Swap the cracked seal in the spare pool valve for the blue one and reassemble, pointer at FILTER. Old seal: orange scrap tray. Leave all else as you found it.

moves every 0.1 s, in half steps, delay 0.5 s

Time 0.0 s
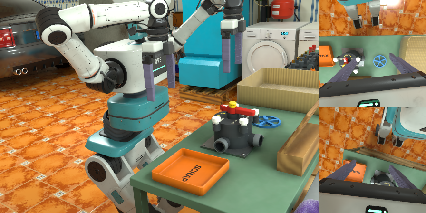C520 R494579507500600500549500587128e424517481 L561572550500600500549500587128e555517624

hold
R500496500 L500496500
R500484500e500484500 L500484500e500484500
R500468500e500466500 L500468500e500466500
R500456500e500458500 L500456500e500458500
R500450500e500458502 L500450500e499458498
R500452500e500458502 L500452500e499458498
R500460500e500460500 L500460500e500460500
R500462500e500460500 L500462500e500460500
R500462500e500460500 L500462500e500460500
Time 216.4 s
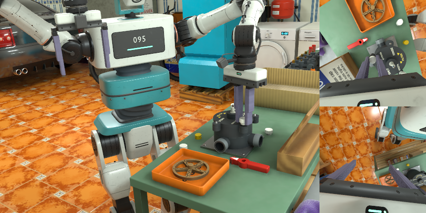C520 R436554501500600500592500539128e365492523 L556602489500600500451500587025e579516558

L500506500500610498500
L500506500500610500500e506516500
L500506500500610500500
L500506500500610498500
L498506500500610500500e502510499
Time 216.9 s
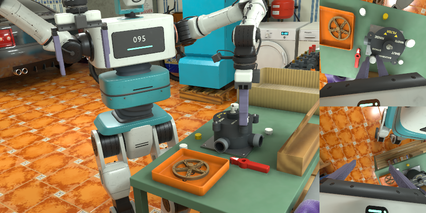C520 R436554501500600500592500539128e365492523 L556602489500600500549500587025e581520559

L498506500500610500500
L498506500498610500500
L498506500498610500500e504510501
L498506500500610500500
L498504500500610500500
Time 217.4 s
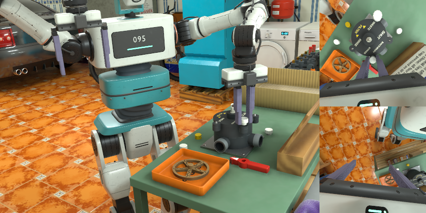C520 R436554501500600500592500539128e365491523 L556602489500600500599500513025e583524559

L498504500498610500500e504510501
L498502500498610500500
L498500500500610500500
L498498500500610500500e502506500
L498496500498610500500
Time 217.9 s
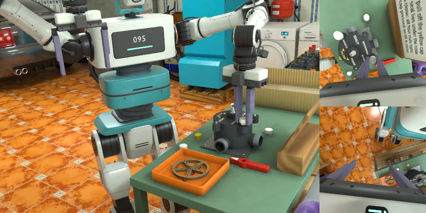C520 R436554501500600500592500539128e365492523 L556602489500600500553500415025e584527559

L498494500498610500500
L498492500500608500500e501502502
L498490500500608500500e501496504
L498490500498608500500e501500502
L498490501500600500500e502508500
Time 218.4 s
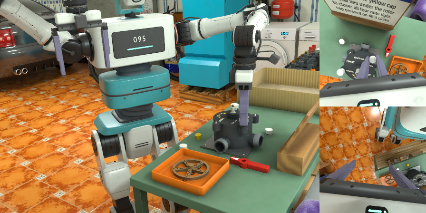C520 R437554501500600500592500539128e365491523 L556602489500600500453500412025e584529559

L498490501500562500500e500500500
L498490501500522502500e501498502
Le501498502
hold
L498490501500500500510
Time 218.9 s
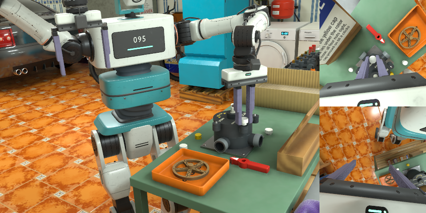C520 R437554501500600500592500539128e365492523 L556602489500600500400500493025e585531558

L498490501500504500500
hold
hold
L500490502500488500500
L502502500500450500500
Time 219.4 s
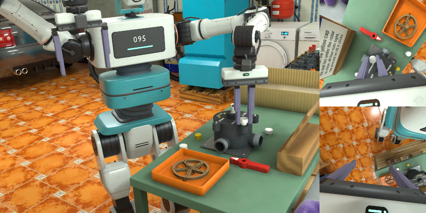C520 R437554501500600500592500539128e365491523 L556602489500600500400500503025e585531558

L502506500500412500500e500496502
L500504502500394500500
L500502500500392500500e498492500
L500502500500392502500
L500502500500392502500e498492500
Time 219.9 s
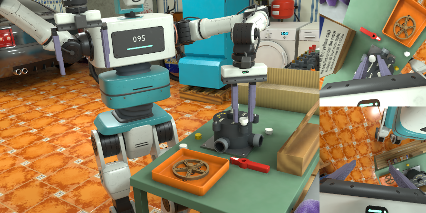C520 R436554501500600500592500539128e365491523 L556601489500600500401500488035e585531559

L500502500500392500500
L500500500500392500500e496488499
L500500502502392500500
L500500500500392500500
L500502500500392500500e496488499
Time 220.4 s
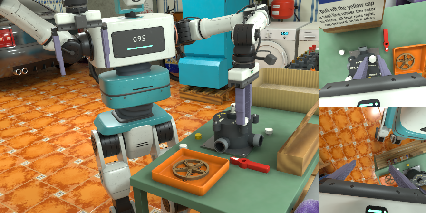C520 R437554501500600500592500539128e365491523 L556601489500600500459500409035e585529559

L500500500500392500500
L500500500500392500500
L500500500500390502500e498490501
L500500500500390502500
L500500500500392500500
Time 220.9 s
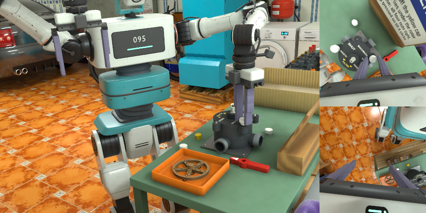C520 R437554501500600500592500539128e365491523 L556602489500600500557500418035e584526559

L500500500500392500500e494486499
L500502500500392500500
L500502500500392500500e494486499
L500500500500392502500
L500500500500392502500e494484500
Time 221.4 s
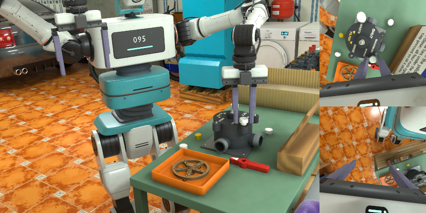C520 R437554501500600500592500539128e365492523 L556602489500600500600500508035e583524559

L500502500500392500500
L500500500500392500500
L500500500500392502500e492484498
L500500500500392500500
L500500500500400500465
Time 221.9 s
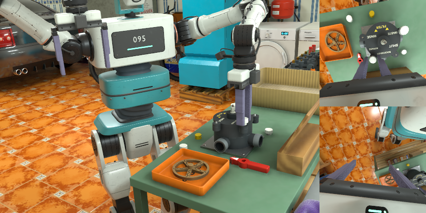C520 R437554501500600500592500539128e365491523 L556602489500600500543500590035e581520559

L500502500500434500500
L500500500500474500500
L500500500500496500500
L500500500500512500500
L500500500500550500500e502502500
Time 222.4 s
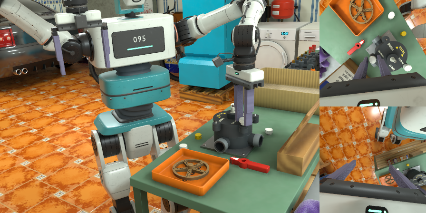C520 R436554501500600500592500539128e365491523 L556602489500600500454500589035e579516558

L500500500500590500500
L500500500500606500500
L500500500500608500500e508514502
L500500500500608500500
L500500500500608500500
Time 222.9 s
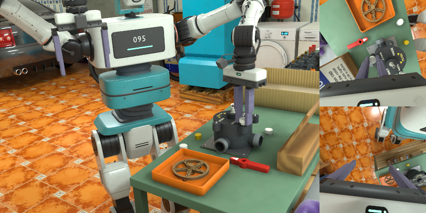C520 R437554501500600500592500539128e365491523 L556602489500600500451500587025e579516558

L500500500500608500500e506512501
L500500500500608500500
L500500500500608500500
L500500500500610500500e502510499
L500500500500610500500
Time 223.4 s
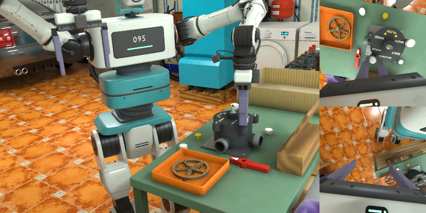C520 R436554501500600500592500539128e365491523 L556602489500600500549500587025e582521559

L498500500500608500500
L498500500500608500500e502510499
L498500500500608500500
L498500500500608500500
L498500500500608500500e502506500
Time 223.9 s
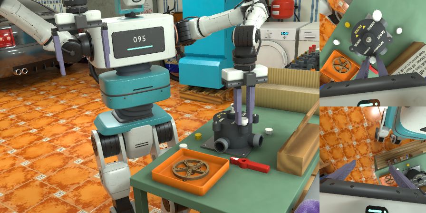C520 R437554501500600500592500539128e365491523 L556602489500600500599500511025e583523559

L498500500498608500500
L498500500498610500500
L498500500500610500500e502508500
L498500500500608500500
L498500500498608500500
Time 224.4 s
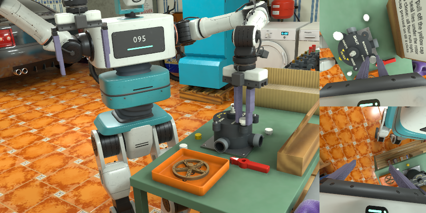C520 R437554501500600500592500539128e365491523 L557602489500600500552500415025e584527559

L498500501500608500500e503508503
L498500501500608500500
L498500501500610500500e501502502
L498500501500610500500
L498500501500600500510
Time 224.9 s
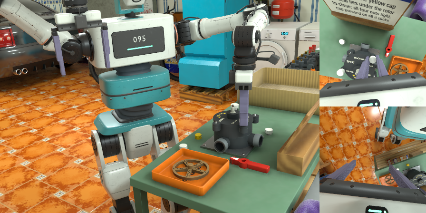C520 R437554501500600500592500539128e365491523 L557602489500600500453500412025e584530558

L498500501500562500500
L500500502500522500500
hold
hold
L500500500
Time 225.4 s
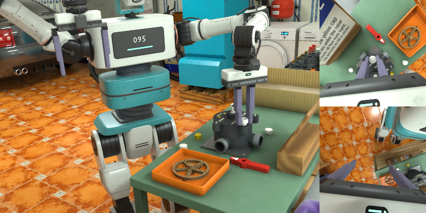C520 R437554501500600500592500539128e365492523 L556602489500600500400500494025e585532559

hold
hold
L500500500500454500500e498492500
L500500500500408500500
L500500498500392500500
L500500498500392500500e498492500
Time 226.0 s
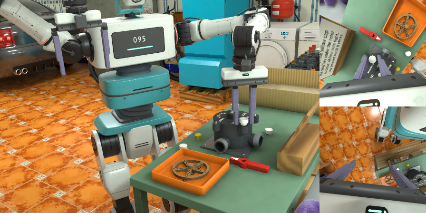C520 R437554501500600500592500539128e365492523 L556602489500600500400500504035e585532559

L500500500500392500500
L500498500500392500500e498486501
L500500502500392500500
L500500500500392500500
L500502500500392500500e498490501
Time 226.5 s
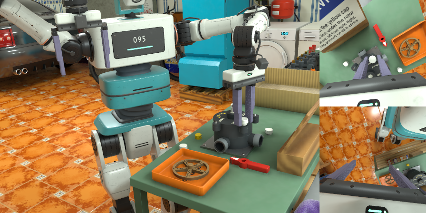C520 R437554501500600500592500539128e365491523 L556602489500600500425500434035e585531558

L500500500500390500500
L500498500500392500500
L500500500500392500500e498488501
L500500500500392500500
L500500500500392500500e498490501
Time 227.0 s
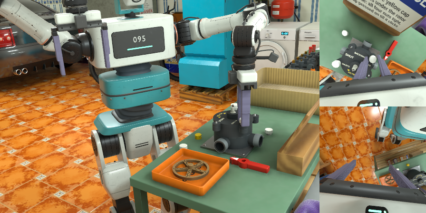C520 R437554501500600500592500539128e365492523 L556603489500600500519500402035e584528559

L500500500500392502500
L500500500500392502500e496486501
L500500500500392500500
L500498500500392500500
L500500500500392500500e494486499
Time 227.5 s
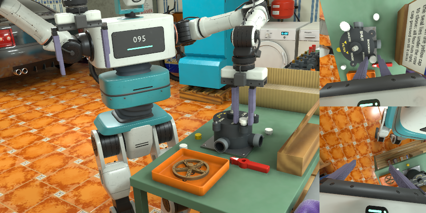C520 R436554501500600500592500539128e365491523 L556602489500600500594500467035e583525559

L502500500500392500500
L500500500500392502500e494484499
L500500500500390502500
L500500500500392500500
L500500500500400500465e492484500
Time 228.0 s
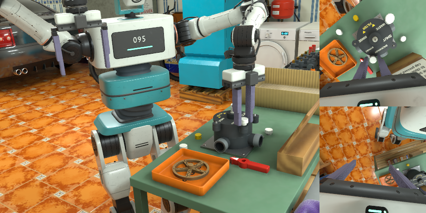C520 R436554501500600500592500539128e365492523 L556602489500600500583500556035e582523559

L500500500500434500500
L500498500500474500500
L500500500
L500500500500512500500
L500500500500552500500
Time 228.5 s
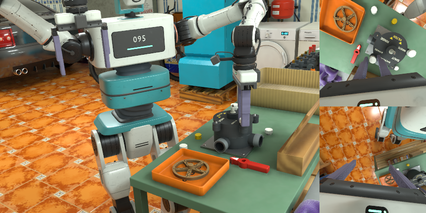C520 R437554501500600500592500539128e365491523 L556602489500600500485500599035e580518558

L500500500500590500500
L500500500500604500500e506512501
L500502500500608500500
L500502500500608500500
L500502500500608500500e504512499
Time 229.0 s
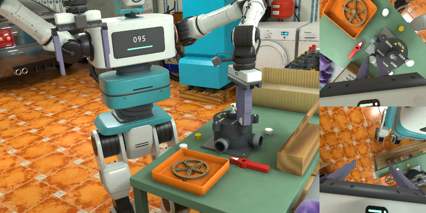C520 R436554501500600500592500539128e365491523 L556602489500600500491500600025e580518558

L500502500500608500500
L500502500500608500500
L500502500500610500500e502510499
L500502500500610500500
L498502500500608500500
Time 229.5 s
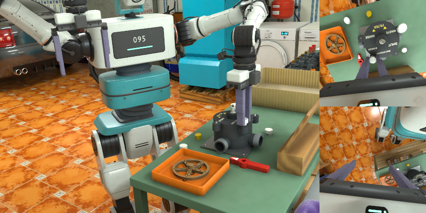C520 R437554501500600500592500539128e365492523 L556602489500600500580500560025e582522559

L498502500500608500500e502508499
L498502500500608500500
L498502500500608500500
L498502500500608500500e502508500
L498502500500610500500
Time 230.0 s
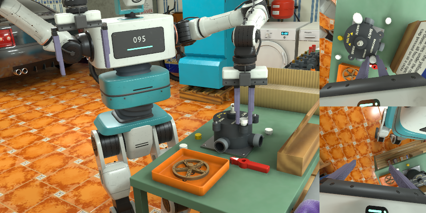C520 R437554501500600500592500539128e365492523 L556602489500600500592500461025e584526559

L498502500498610500500
L498502500498608500500e502506500
L498502500498608500500
L498502500498608500500
L498502500500608500500e502508500
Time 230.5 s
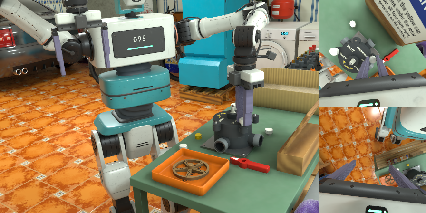C520 R437554501500600500592500539128e365491523 L557602489500600500513500401025e584528558

L498502501500610500500
L498502501500610500500
L498502501500600500510e501502502
L498502501500562500500
L500502502500522500500
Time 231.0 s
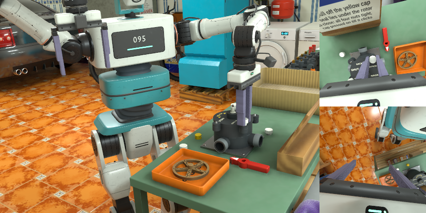C520 R437554501500600500592500539128e365491523 L556602489500600500421500438025e585530558

L500500500
hold
hold
L500498498500454500500
L502498499500408500500
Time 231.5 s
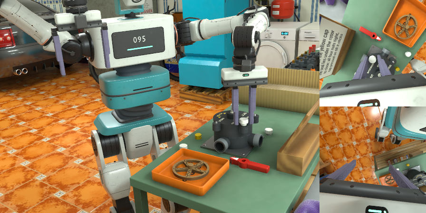C520 R436554501500600500592500539128e365492523 L556603489500600500400500503035e585531558

L500500500500392500500e500492502
L500502500500390500500
L500500500500392500500e498490500
L500500500500392500500
L500500500500392500500
L500500500500392500500e498490501
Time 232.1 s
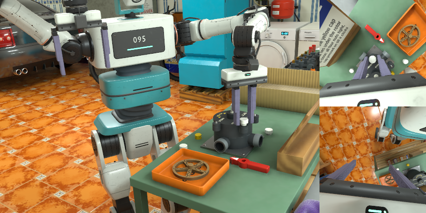C520 R437554501500600500592500539128e365491523 L556602489500600500408500460035e585531559

L500500500500390500500
L500498500500392500500e498488501
L500500500500392500500
L500500500500392500500e498488501
L500500500500392500500
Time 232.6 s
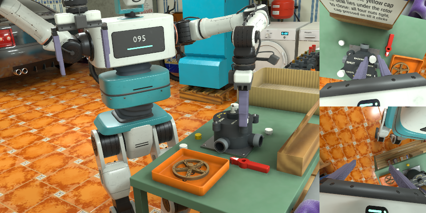C520 R436554501500600500592500539128e365491523 L556602489500600500478500402035e584530558

L500500500500390500500e496486501
L500500500500390502500
L500500500500392502500
L500500500500392500500e494486499
L500500500500392500500
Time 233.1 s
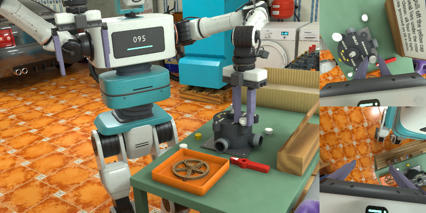C520 R437554501500600500592500539128e365491523 L556602489500600500580500440035e583526558

L500500500500392500500
L500502502500392502500e494486499
L500500500500392502500
L500498500500392500500
L500500500500392500500e492484498
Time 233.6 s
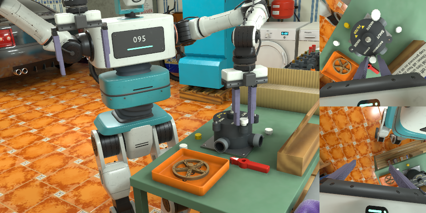C520 R437554501500600500592500539128e365491523 L556602489500600500592500539035e582522559

L500500500500398500465
L500500500500434500500
L500500500500474500500
L500500500500496500500
L500500500500512500500
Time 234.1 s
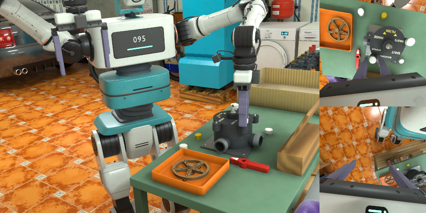C520 R436554501500600500592500539128e365491523 L556603489500600500513500599035e581519558

L500500500500550500500
L500500500500590500500e504508501
L500500500500606500500
L500500500500608500500
L500500500500608500500e506514500
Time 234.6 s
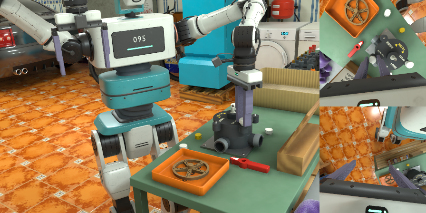C520 R437554501500600500592500539128e365491523 L556603489500600500474500597025e580518558

L500500500500608500500
L500500500500608500500
L500500500500608500500e502510499
L500500500500610500500
L500500498500610500500
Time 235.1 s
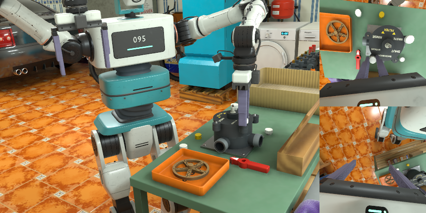C520 R437554501500600500592500539128e365491523 L556603489500600500558500582025e582522559

L500500500500608500500e502506500
L498500500500608500500
L498500500500608500500
L498500500500608500500e502508500
L498500500498610500500
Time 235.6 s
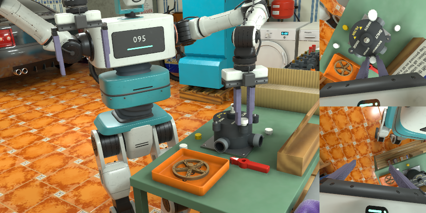C520 R436554501500600500592500539128e365491523 L556603489500600500600500491025e583526559

L498500500498610500500
L498500500498608500500e502510499
L498500500498608500500
L498500500498610500500e502504500
L498500500498610500500
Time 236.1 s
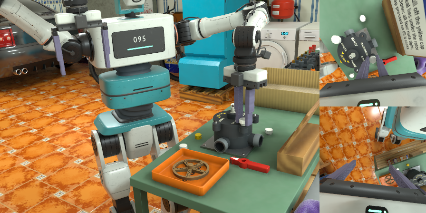C520 R437554501500600500592500539128e365492523 L557603489500600500543500410025e584528559

L498500500498608500500
L498500500500608500500e501504502
L498500500500608500500
L500500500500602500510
L500500500500564500500
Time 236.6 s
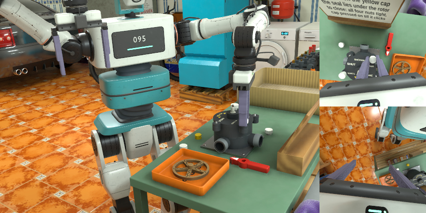C520 R437554501500600500592500539128e365491523 L557603489500600500444500417025e584530558

hold
hold
hold
hold
hold
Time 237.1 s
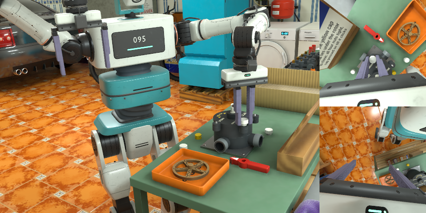C520 R437554501500600500592500539128e365492523 L556603489500600500400500500025e585532558

hold
L500500502500454500500e500490502
L500500502500408502500
L500500500500394500500
L500500498500392500500e498492500
L500500498500392500500
L500498500500392500500
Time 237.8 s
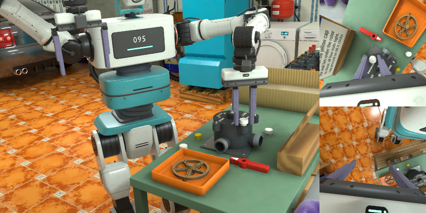C520 R436554501500600500592500539128e365492523 L556603489500600500400500503035e585532558

L500500502500392500500e498488501
L500500500500392500500
L498500500500390500500
L500500500500390500500e498488501
L500500500500392500500
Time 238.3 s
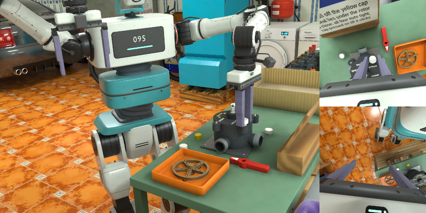C520 R436554501500600500592500539128e365491523 L556603489500600500449500414035e585530559

L500500500500392500500
L500500500500392502500e498488501
L500500500500392502500
L500500500500392500500
L500500500500392500500e496490499
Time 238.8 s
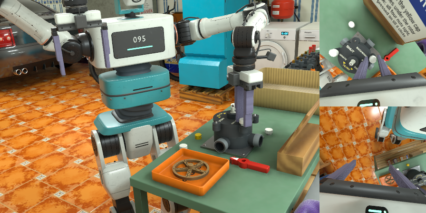C520 R437554501500600500592500539128e365491523 L556603489500600500549500413035e584527559

L500500500500392500500
L500500500502392500500e494488499
L500500500500392502500
L500498500500392500500e496486501
L500500500500392500500
